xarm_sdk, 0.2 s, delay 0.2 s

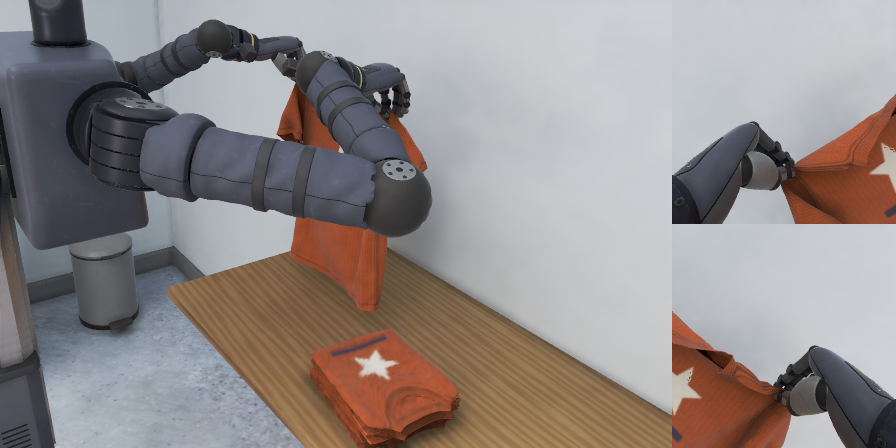R 586 -135 487, 61 9 -79, 78 12 61, 0, tips 14 40 125, 22 52 126, 4 51 126, -13 47 121, -28 49 109. L 589 144 488, 61 -8 -79, -78 10 -62, 0, tips 15 -38 126, 21 -51 126, 4 -46 125, -13 -47 121, -28 -49 109. Base. Camera -174 -947 769, 57 70 -43, 79 -60 6
right.set_servo_cartesian([586.1, -135.1, 487.2, 142.1, 0.2, 98.5])
right.set_gripper_position(0)
right.move_thumb(14.0, 39.8, 124.6)
right.move_index(21.7, 51.7, 126.0)
right.move_middle(4.0, 51.4, 125.8)
right.move_ring(-12.9, 47.2, 121.2)
right.move_little(-27.6, 48.7, 109.3)
left.set_servo_cartesian([589.5, 143.6, 488.3, -141.9, 0.0, -97.4])
left.set_gripper_position(0)
left.move_thumb(15.3, -38.0, 125.8)
left.move_index(21.2, -50.6, 125.7)
left.move_middle(3.8, -46.5, 124.8)
left.move_ring(-12.8, -46.9, 121.2)
left.move_little(-27.9, -49.1, 109.3)
base.move(0.0, 0.0, 0.0)

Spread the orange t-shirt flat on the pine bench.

right.set_servo_cartesian([573.4, -134.4, 477.8, 141.8, 0.0, 98.5])
right.set_gripper_position(3)
right.move_thumb(19.8, 73.5, 107.1)
right.move_index(18.8, 30.2, 115.6)
right.move_middle(4.7, 41.9, 120.7)
right.move_ring(-12.9, 47.6, 121.2)
right.move_little(-27.5, 49.5, 109.3)
left.set_servo_cartesian([576.7, 144.1, 479.1, -141.6, 0.0, -97.4])
left.move_thumb(18.8, -75.5, 106.9)
left.move_index(18.8, -29.6, 116.0)
left.move_middle(4.6, -38.9, 119.7)
left.move_ring(-12.8, -46.8, 121.1)
left.move_little(-27.8, -49.7, 109.3)
